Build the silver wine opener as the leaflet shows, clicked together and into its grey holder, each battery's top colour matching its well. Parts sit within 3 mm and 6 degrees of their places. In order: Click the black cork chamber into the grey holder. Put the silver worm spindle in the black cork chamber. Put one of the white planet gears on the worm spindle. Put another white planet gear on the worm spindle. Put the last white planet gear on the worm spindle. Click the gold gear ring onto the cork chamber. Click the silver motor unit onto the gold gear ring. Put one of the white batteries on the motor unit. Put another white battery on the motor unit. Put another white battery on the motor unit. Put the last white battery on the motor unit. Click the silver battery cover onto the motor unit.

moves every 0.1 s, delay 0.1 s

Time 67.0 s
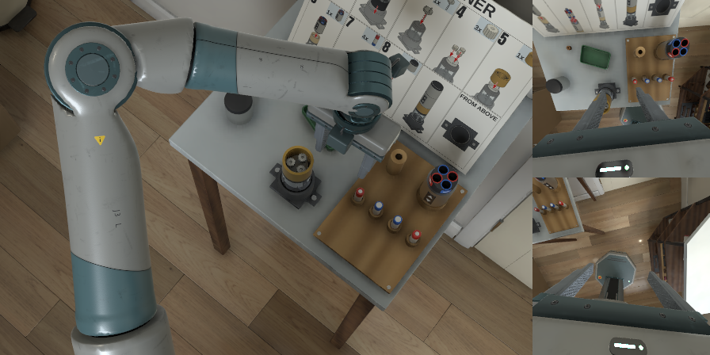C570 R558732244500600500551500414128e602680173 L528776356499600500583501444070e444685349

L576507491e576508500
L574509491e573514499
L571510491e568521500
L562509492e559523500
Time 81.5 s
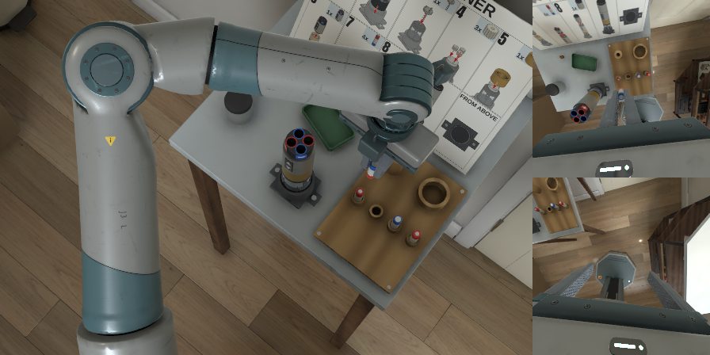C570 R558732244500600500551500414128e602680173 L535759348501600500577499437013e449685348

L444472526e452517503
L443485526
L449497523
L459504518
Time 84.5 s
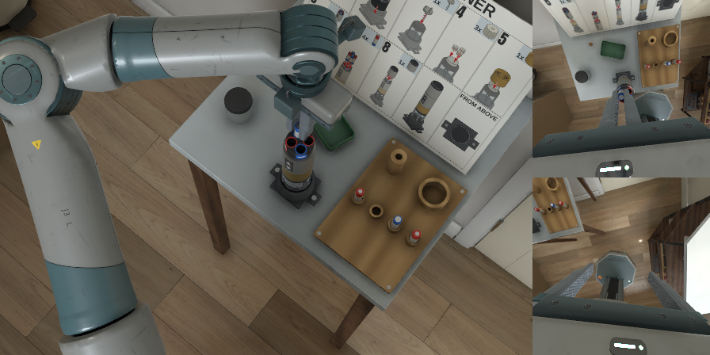C570 R558731244500600500551500414128e602680173 L507757361500600500578500437014e423699351

hold
hold
hold
L500485499
L501473498
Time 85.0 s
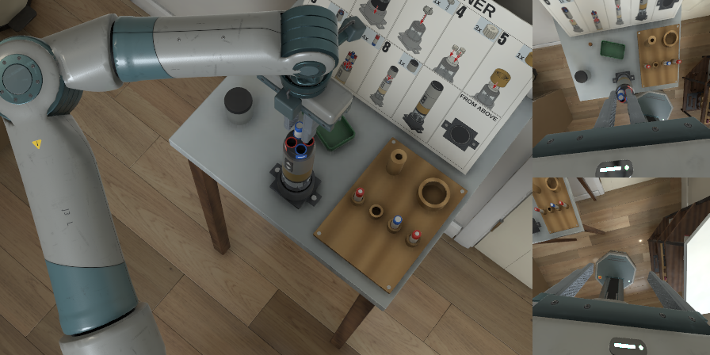C570 R558732244500600500551500414128e602680173 L508758361500600500578500437023e423699351

L507466494500498500500
L514470489500495500507e517477493
L526485481500491500500e525477495
L537502476500487500500
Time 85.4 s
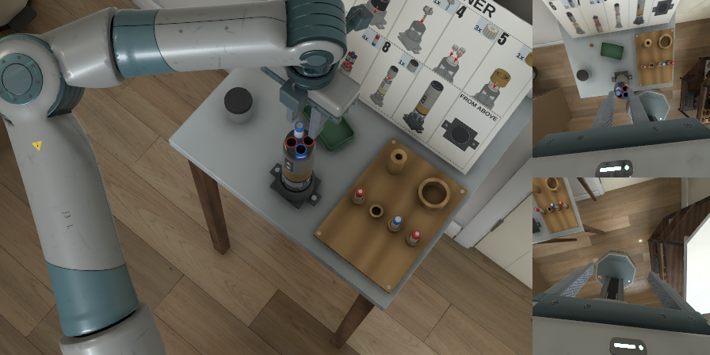C570 R558731244500600500551500414128e602680173 L510749360500600500579500439030e425694349

L545521471500484500500
L549533468500482499500
L550541467500481499500
L549545467500482499500
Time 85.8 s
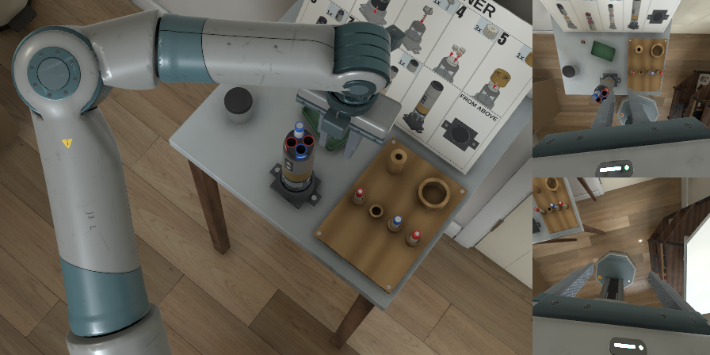C570 R558732244500600500551500414128e602680173 L523755352499600500588501453030e437687348

L548548468500482499500
L547551468500483499500
L546552468500483499500e561502499
L545553469500483499500e560514504
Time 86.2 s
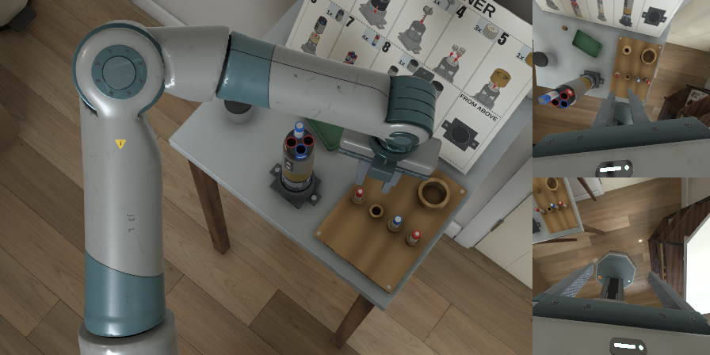C570 R558732244500600500551500414128e601680173 L538770343499600501596501471030e454682347

L544552470499484498500e559519504
L542551472499485498500e558520502
L536545476500488498500e550524504
L530538480500492499500e541525505
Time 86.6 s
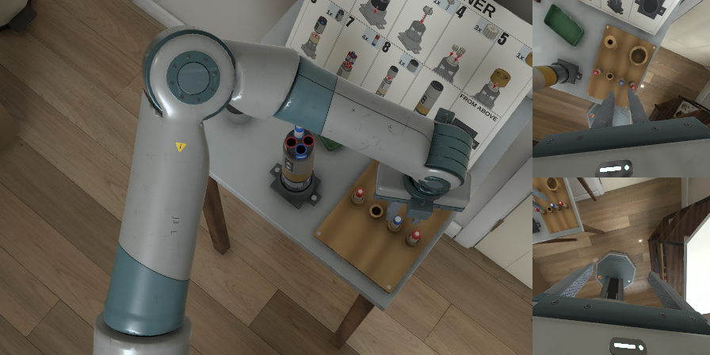C570 R558732244500600500551500414128e601680173 L552786334499600500599501487030e472685347

L521526485
L513517491
hold
L502503497
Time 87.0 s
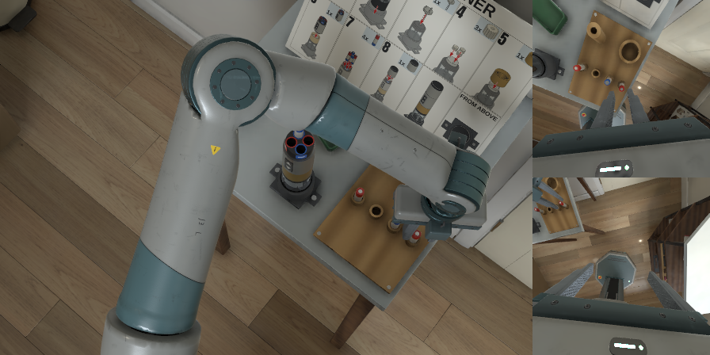C570 R558732244500600500551500414128e601680173 L558794330499600500600501492030e483691348

hold
hold
hold
L499508499
L499517499
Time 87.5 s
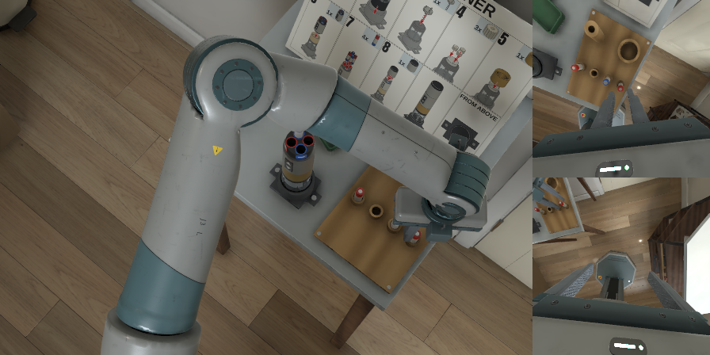C570 R558732244500600500551500414128e601680173 L559795330500600500600500492030e483692348

L499522499
L499520499
L500513499
hold
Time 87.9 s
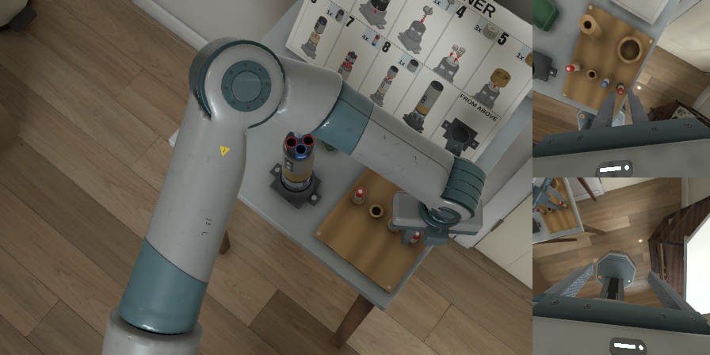C570 R558732244500600500551500414128e601680173 L559801330500600500600500492030e485694349

hold
L499500498
L499500499500500499470
hold
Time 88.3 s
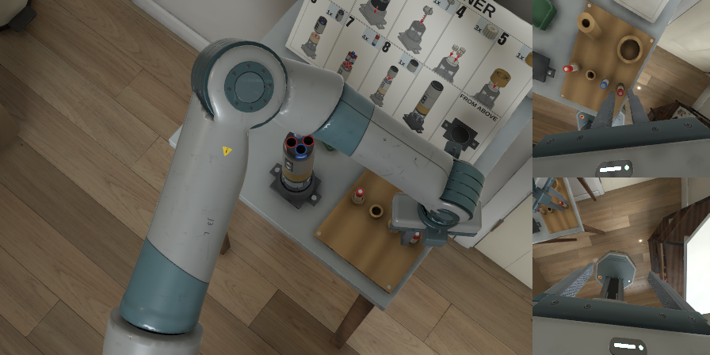C570 R558731244500600500551500414128e601680173 L559802330500600500600500492030e486695349

hold
hold
hold
hold
L500486498
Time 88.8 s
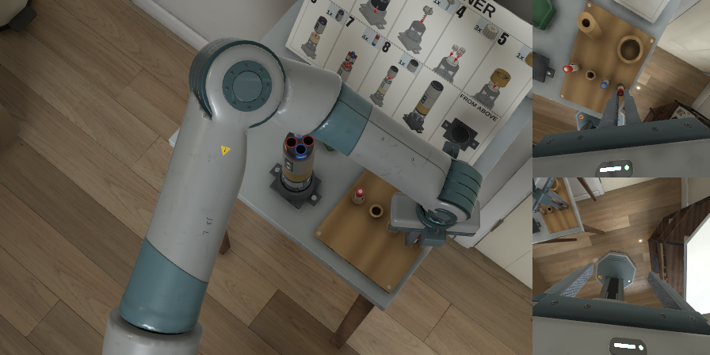C570 R558732244500600500551500414128e601680173 L559803330501600500600499492013e485695349

L499472499
L496454501500499500500
L490443503e477481496
L483438508500497501500e468480497
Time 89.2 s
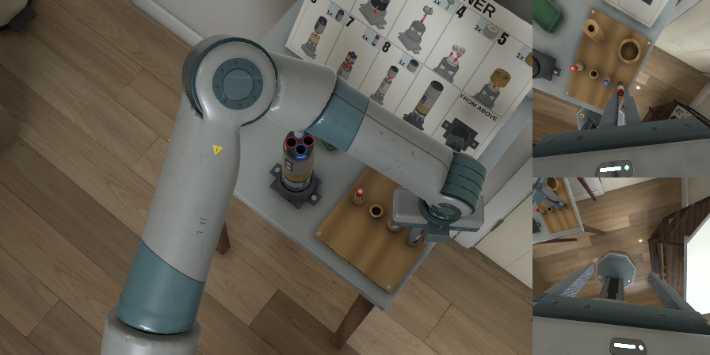C570 R558732244500600500551500414128e601680173 L558794330501600500600499493013e483692348

L475438513500496501500e461483499
L467441517500494501500e456485500
L461444520500493501500
L457448522500493501500
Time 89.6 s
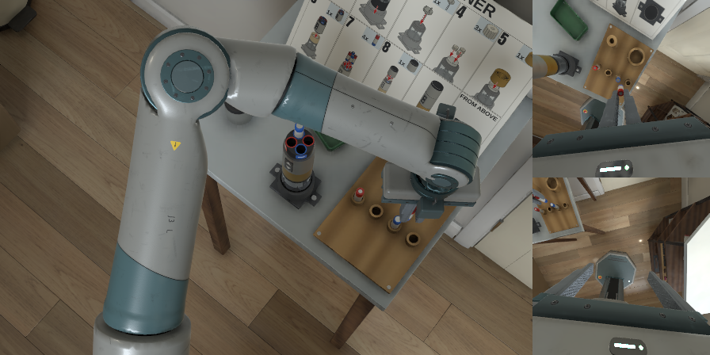C570 R558732244500600500551500414128e601680173 L551776334501600500600499497013e471686348

L454451524500492501500
L451454526501492501500
L449457527501491501500
L447461528501491501500e448509502
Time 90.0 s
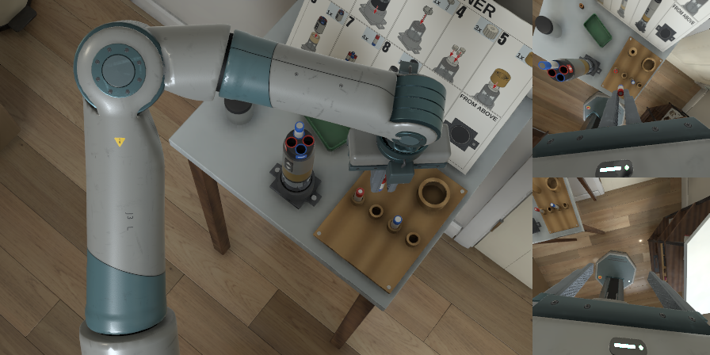C570 R558732244500600500551500414128e601680173 L537761342501600500600499505013e454684348

L446465529500491501500
L448472528500491501500
L451479527500492501500
L460490521
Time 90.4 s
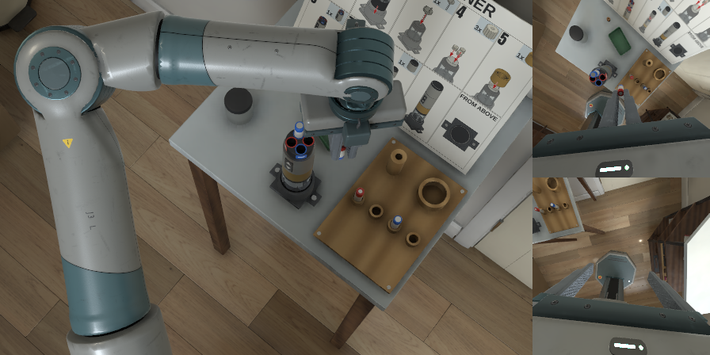C570 R558732244500600500551500414128e602680173 L521751351501600500599499515013e437687349

L470499516
L481504509501498501500
L490505505
hold
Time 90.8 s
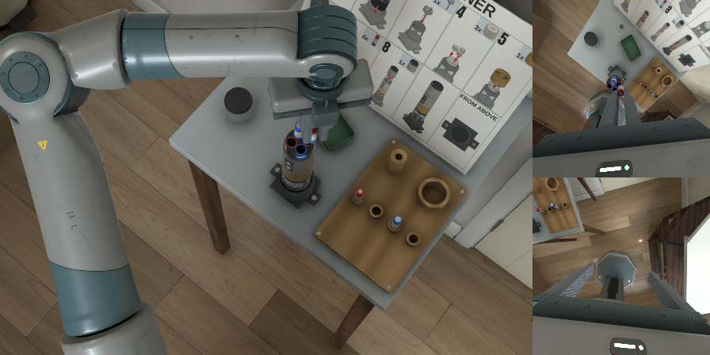C570 R558731244500600500551500414128e602680173 L512750356500600500598500518013e428692349

hold
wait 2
L500500498
L500502498
L500504498
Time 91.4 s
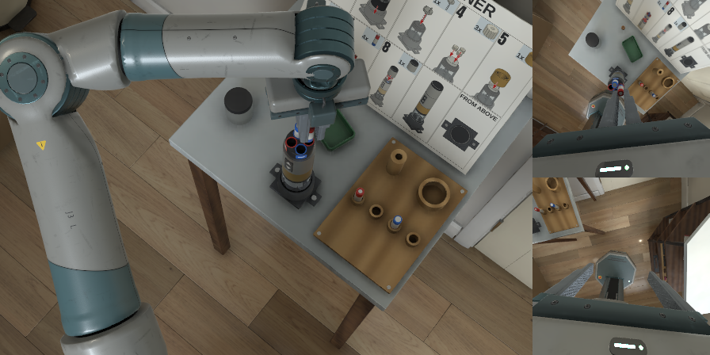C570 R558732244500600500551500414128e602680173 L512751357500600500598500519013e427693349

L499505498
L499506499
L499506499
L500506499
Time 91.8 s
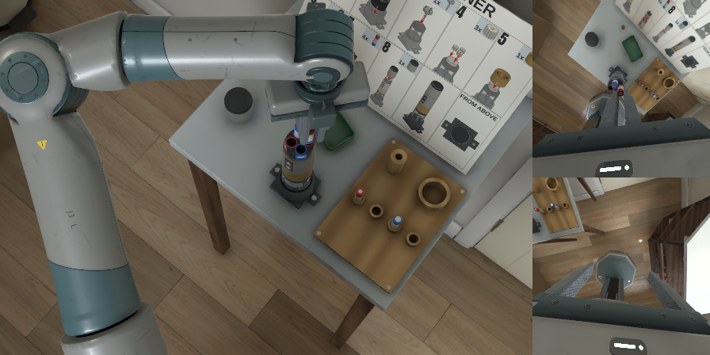C570 R558732244500600500551500414128e602680173 L512753356500600500598500519013e427694350

L500506499
L500507499
L499507499
L499507499
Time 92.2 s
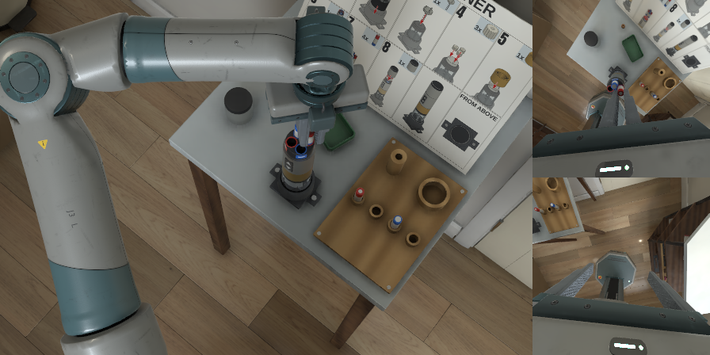C570 R558731244500600500551500414128e602680173 L512755356500600500598500519013e427695350

L499507499
L500505498
L500503498
hold
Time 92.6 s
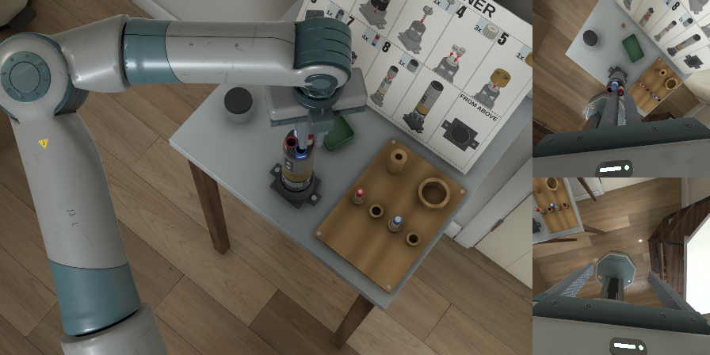C570 R558732244500600500551500414128e602680173 L511757356500600500598500519013e427696351

hold
L500500499500500500510
hold
hold
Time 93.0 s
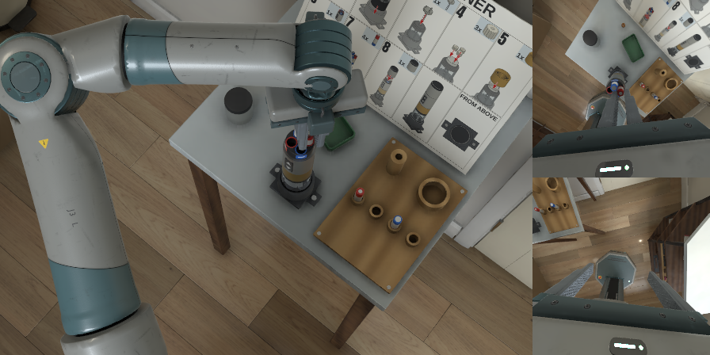C570 R558732244500600500551500414128e602680173 L512758356500600500598500519023e427696351

hold
L499498498
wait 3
L500484498
L500470498500501500500e505490496
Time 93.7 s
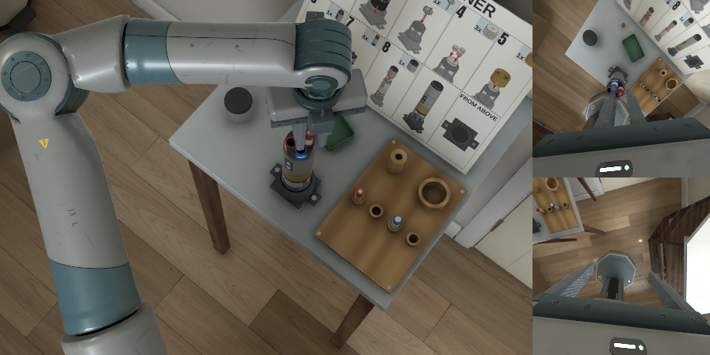C570 R558732244500600500551500414128e602680173 L511758356500600500598500519023e427696351

L503457497500504500500
L505456497500508500507
L510465495500514500500
L513479494500520500500
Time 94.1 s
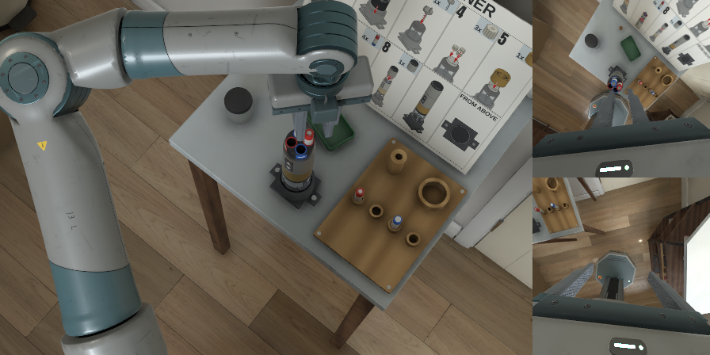C570 R558731244500600500551500414128e602680173 L512746356500600500599500514030e428692349

L516496493500523500500
L517509494500525500500
L518519494500525500500
L518525493500526500500
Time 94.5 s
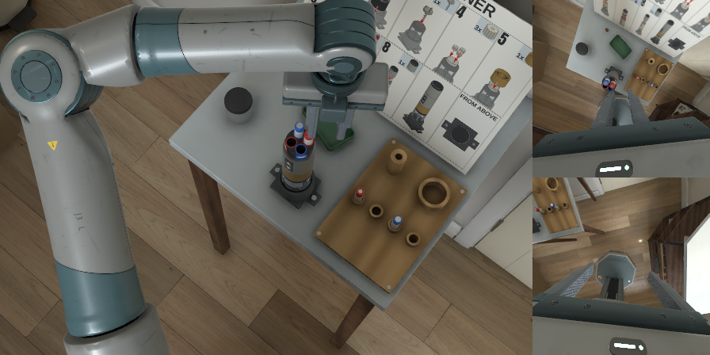C570 R558732244500600500551500414128e602680173 L517745355500600500600500491030e432689348

L518531493501526500500
L518535492500526500500e518513511
L518540493500526500500
L518543493500526499500
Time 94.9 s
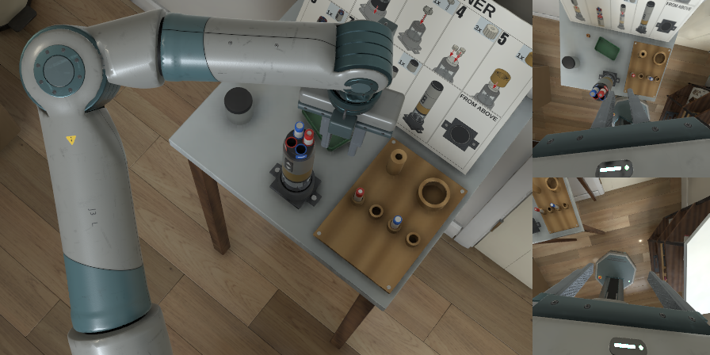C570 R558731244500600500551500414128e601680173 L523754353499600500593500464030e438691351

L518547493500526499500
L518550493500526499500
L518555493500525500500
L518559493500524500500e525520511
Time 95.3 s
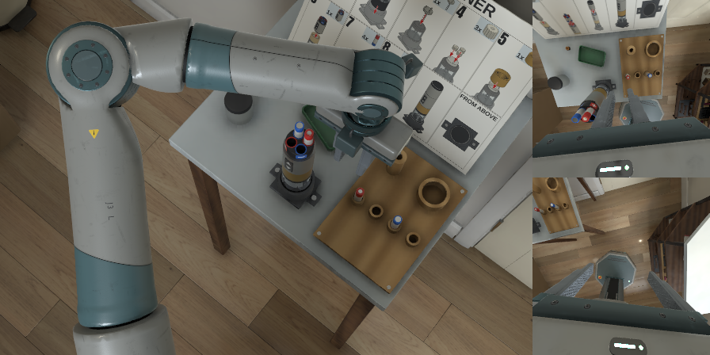C570 R558732244500600500551500414128e602680173 L529769351500600500580500440030e443695354

L516559493500519500500e524521511
L513555494500513499500
L508545495
L504534497
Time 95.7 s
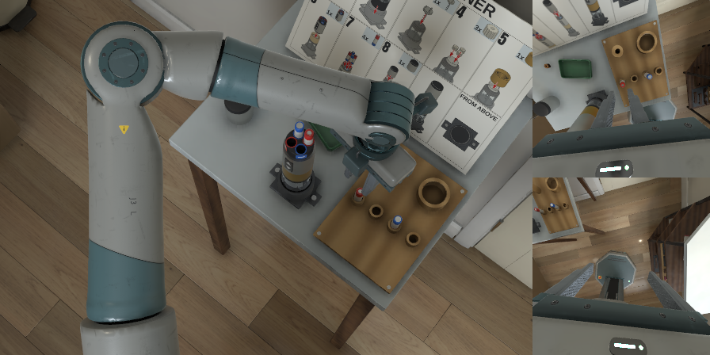C570 R558732244500600500551500414128e602680173 L534787350499600500566500425030e450701357

L502521498
L501512498
hold
hold
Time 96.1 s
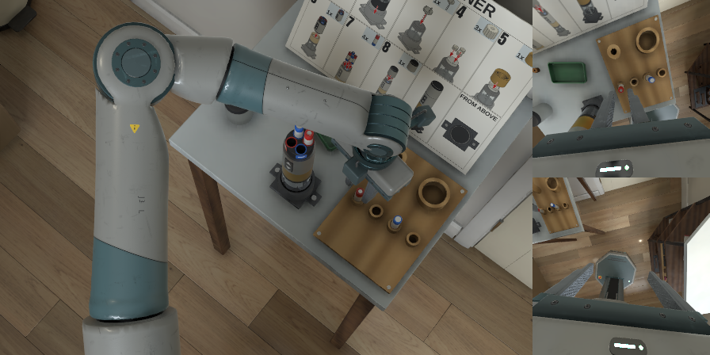C570 R558731244500600500551500414128e602680173 L535795350500600500565500424030e453704358

hold
hold
L499508499
L499516499
L499521498
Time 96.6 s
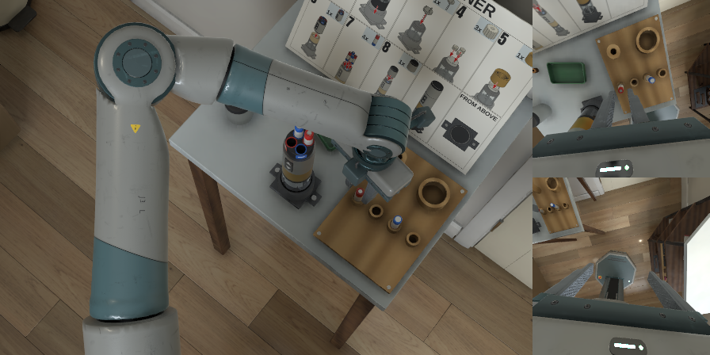C570 R558731244500600500551500414128e602680173 L535795350500600500565500424030e453704358

L500520498
L500513499
hold
hold
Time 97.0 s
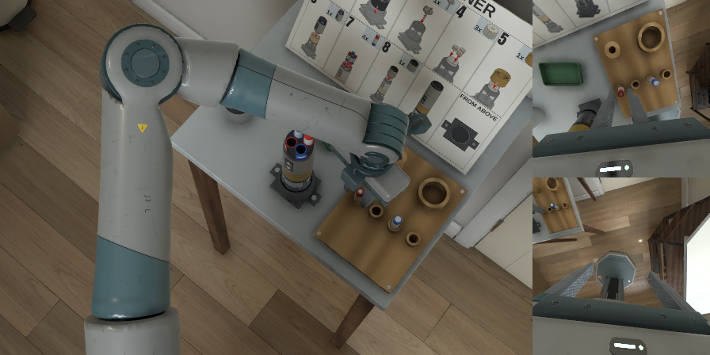C570 R558732244500600500551500414128e602680173 L535802350500600500565500424030e455706359

hold
L500499499500500500470
hold
L500499498
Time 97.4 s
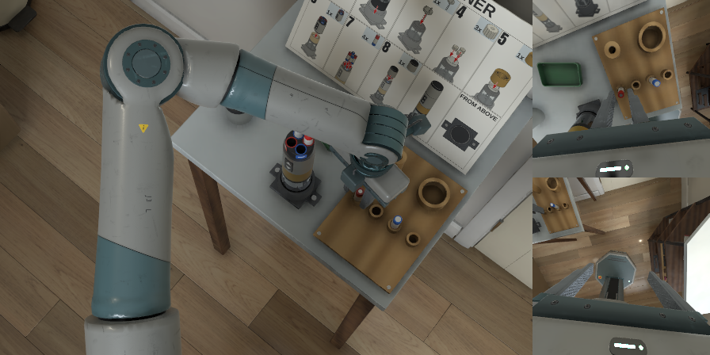C570 R558732244500600500551500414128e602680173 L535802350500600500565500424028e455706359

hold
L499499498
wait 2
L499486499
L499471499e496493497
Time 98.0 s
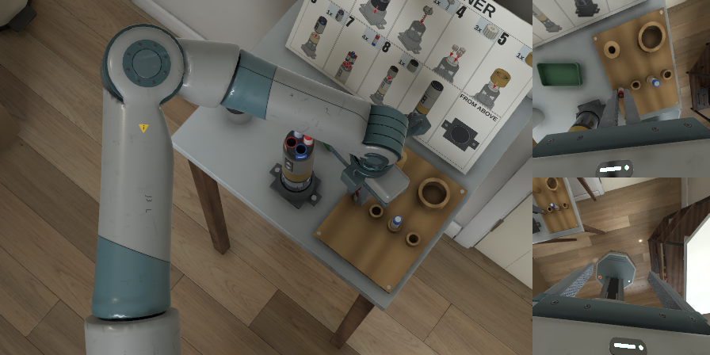C570 R558732244500600500551500414128e602680173 L535802350500600500565500424013e455706359

L500451499e492485494
L499437499e491480492
L498428499e490476490
L496424499e490474489
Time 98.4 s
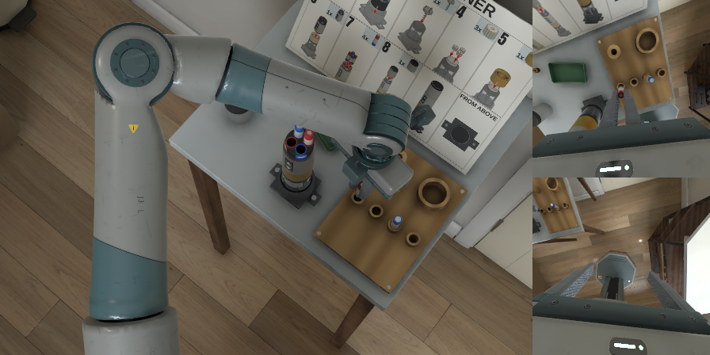C570 R558732244500600500551500414128e601680173 L535791350500600500566499424013e452703358

L493422500e490475488
L489422500e489475487
L485423502501499501500e487477487
L479424503501498501500
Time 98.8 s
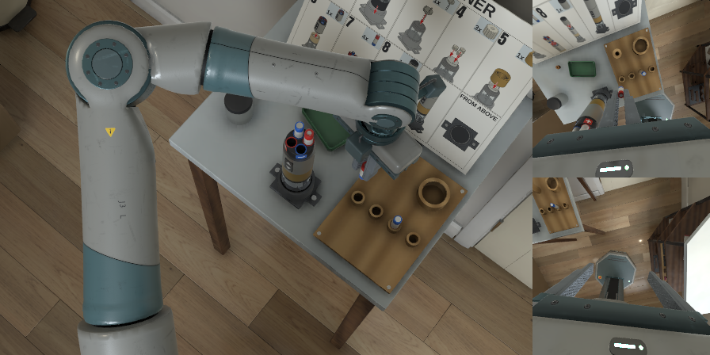C570 R558732244500600500551500414128e602680173 L533768350501600500565499424013e448695354

L472427504501497501500
L465432506500497500500
L456445508500496500500
L450461510500496501500
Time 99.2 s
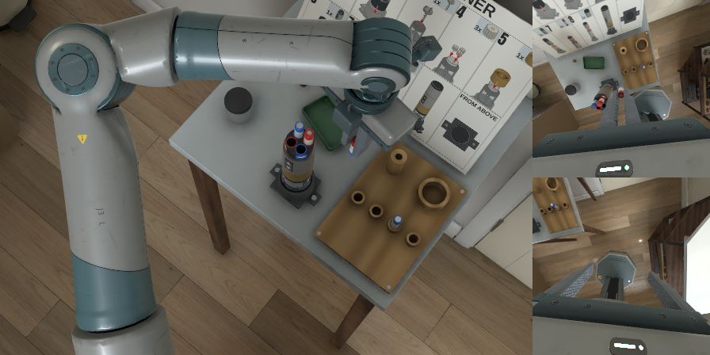C570 R558732244500600500551500414128e601680173 L526746352500600500567500426013e441689350

L448485511500495501500
L452507511500496501500e464530507
L462526508e469536510
L473535505e477536511
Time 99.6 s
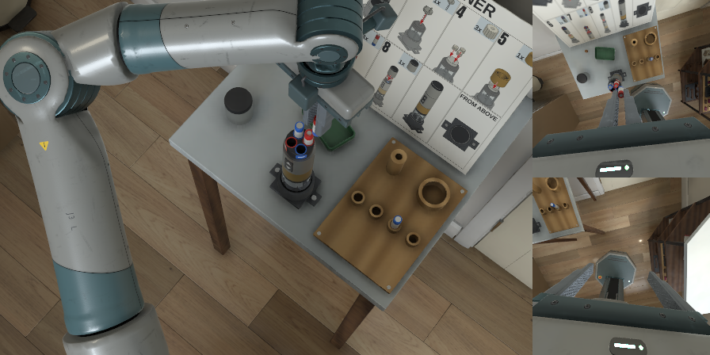C570 R558731244500600500551500414128e602680173 L511738355501600500570500429013e429693350

L484533502
L492526500
L497517499
L499510499
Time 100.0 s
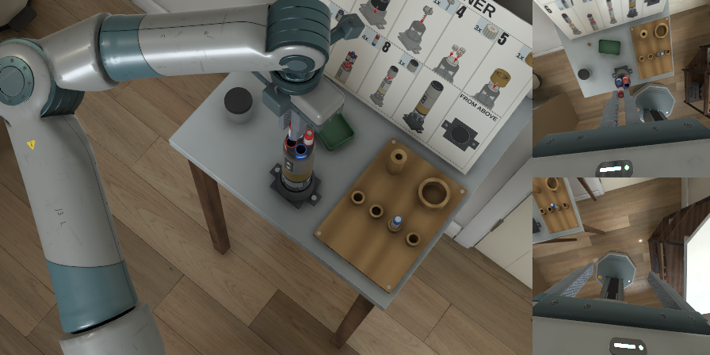C570 R558732244500600500551500414128e602680173 L504748357500600500571500430013e422703353

hold
hold
L499500498
hold
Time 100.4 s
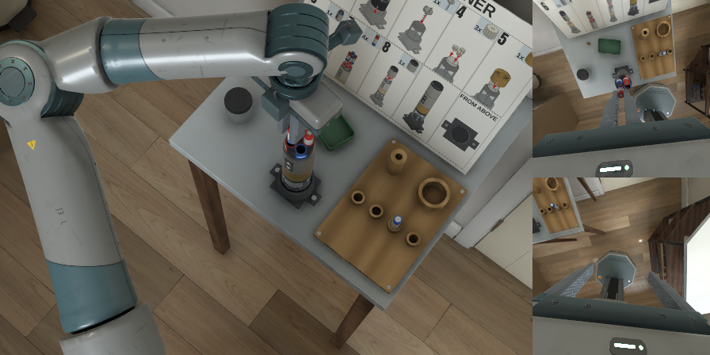C570 R558732244500600500551500414128e602680173 L504751357500600500571500430013e422704353

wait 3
L500500498
L500502498500499500500
L500504498
L499506499
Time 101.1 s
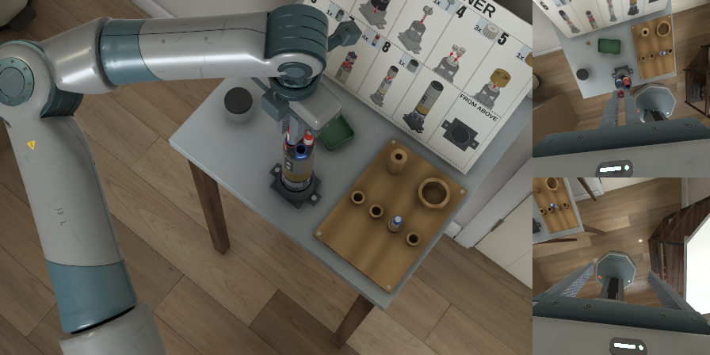C570 R558732244500600500551500414128e602680173 L504751357500600500571500430013e422704353

L499506499
L499507499
L500507498
L500507498
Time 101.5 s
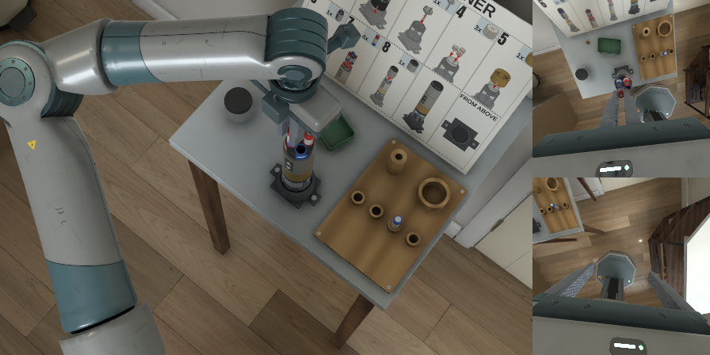C570 R558732244500600500551500414128e602680173 L504753357500600500572500430013e421705353

L500506498
L500506499
L499506499
L499506499
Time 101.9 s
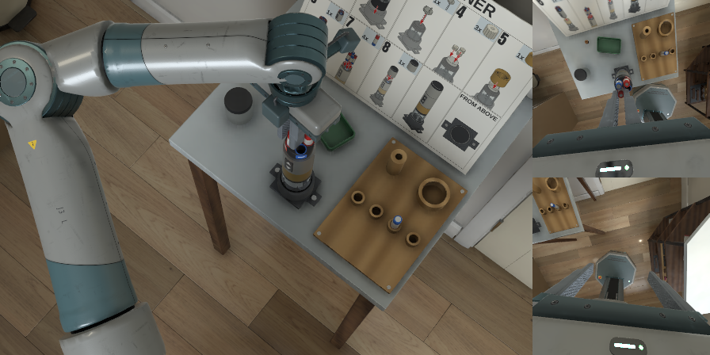C570 R558732244500600500551500414128e602680173 L504756357500600500572500430013e421707354

hold
L500502498
hold
hold
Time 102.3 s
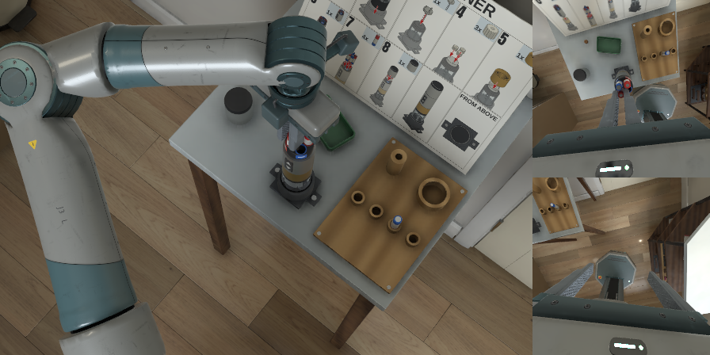C570 R558731244500600500551500414128e602680173 L504757357500600500572500430013e421707354

L500500498500500500510
hold
hold
hold
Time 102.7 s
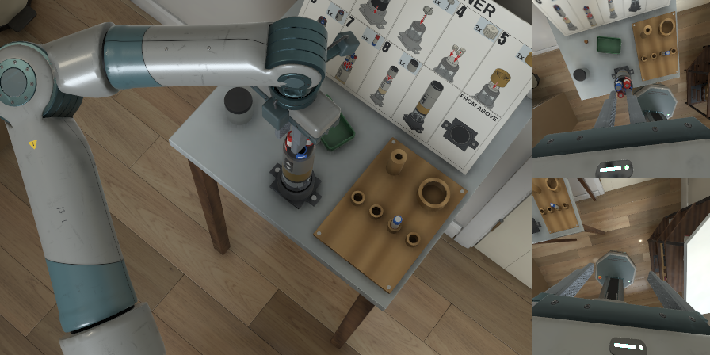C570 R558732244500600500551500414128e602680173 L504758357500600500572500430023e421707354

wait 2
L499484499
L500470498
L505459496e511477494
L512459493501500500507
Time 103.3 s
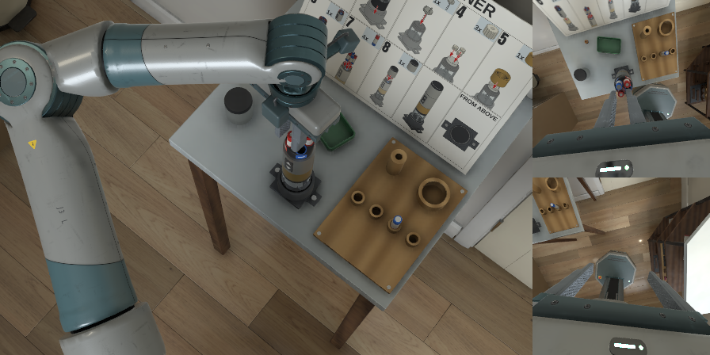C570 R558732244500600500551500414128e602680173 L504755357500600500572500430023e421706353

L521472488500499500500
L530490485500498500500
L539512481500498500500
L545530478500497500500
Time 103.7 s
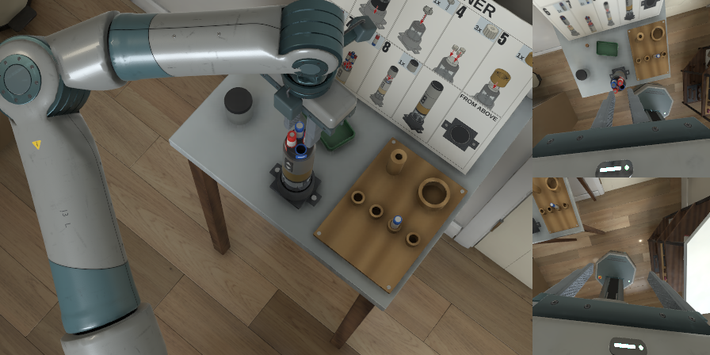C570 R558731244500600500551500414128e602680173 L509745354500600500572500431030e427697351

L547543477e542490504
L547550476500497499500e544495505
L545554477e545499506
L544557478500497499500e547501506
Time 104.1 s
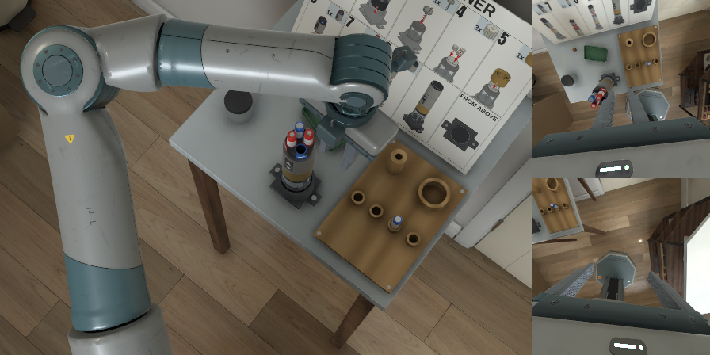C570 R558732244500600500551500414128e601680173 L523756348499600500574501433030e439693352

L542558479e549504505
L541560479500497499500
L539559480
L537557481500498498500
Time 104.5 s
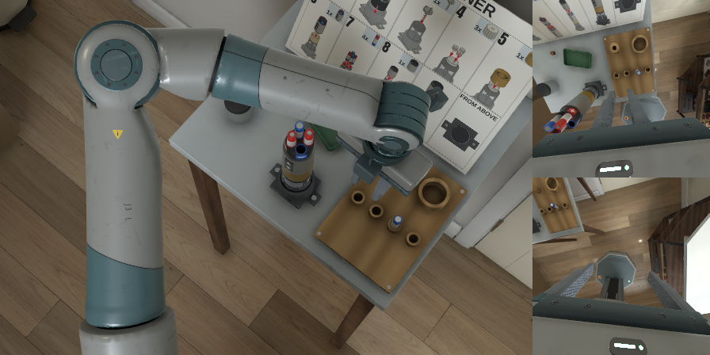C570 R558732244500600500551500414128e601680173 L536774343499600500576501435030e454693353

L532550483
L525542486
L518530490
L510519494
